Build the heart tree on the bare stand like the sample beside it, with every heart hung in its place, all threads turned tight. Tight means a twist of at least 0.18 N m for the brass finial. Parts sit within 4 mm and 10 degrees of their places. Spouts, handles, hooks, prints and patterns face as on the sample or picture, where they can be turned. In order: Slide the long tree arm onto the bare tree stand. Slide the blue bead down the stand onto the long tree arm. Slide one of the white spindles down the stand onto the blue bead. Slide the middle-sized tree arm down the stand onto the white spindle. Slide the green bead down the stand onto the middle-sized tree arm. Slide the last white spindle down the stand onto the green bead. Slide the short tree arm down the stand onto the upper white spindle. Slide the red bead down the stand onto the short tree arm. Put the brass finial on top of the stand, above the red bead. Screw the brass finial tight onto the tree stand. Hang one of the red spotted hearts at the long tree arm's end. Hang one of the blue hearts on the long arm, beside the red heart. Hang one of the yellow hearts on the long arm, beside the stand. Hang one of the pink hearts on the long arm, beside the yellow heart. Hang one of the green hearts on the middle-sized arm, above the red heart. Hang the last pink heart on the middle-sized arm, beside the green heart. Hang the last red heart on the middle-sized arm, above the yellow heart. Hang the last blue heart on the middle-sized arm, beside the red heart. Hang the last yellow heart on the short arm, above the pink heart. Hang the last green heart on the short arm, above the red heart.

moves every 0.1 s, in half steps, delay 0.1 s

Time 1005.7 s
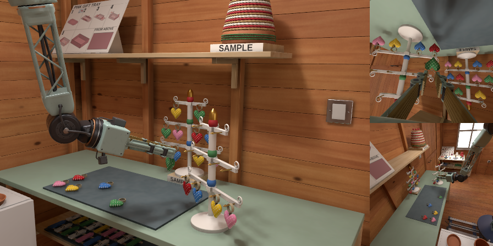C510 R487570520584529546453498588026e401432451

R527502508503506486500
R518504509
R512502509501500496500
hold
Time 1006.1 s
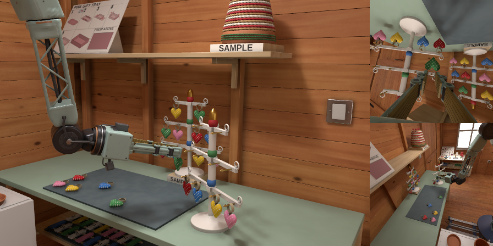C510 R492570521587522544455500589026e403438455

hold
hold
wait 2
R506500502499500504500
R511500506498500506500
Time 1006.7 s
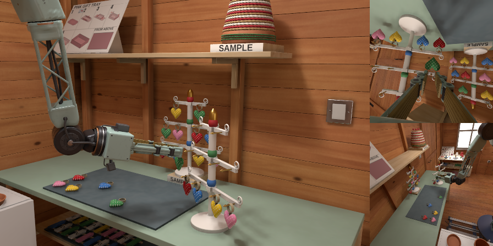C510 R492570522587522544455500589026e403438455

R520498509497500508500
R525498513497500508500
R529498515
R529500515
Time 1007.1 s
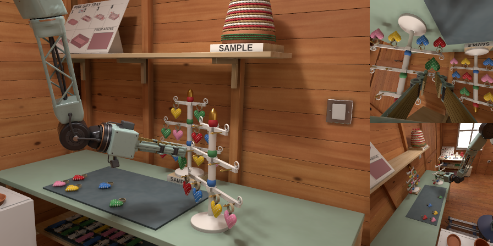C510 R496570524586527543455499590026e405436453

R523504513
R518508509
R509508505
R506506502502500501510
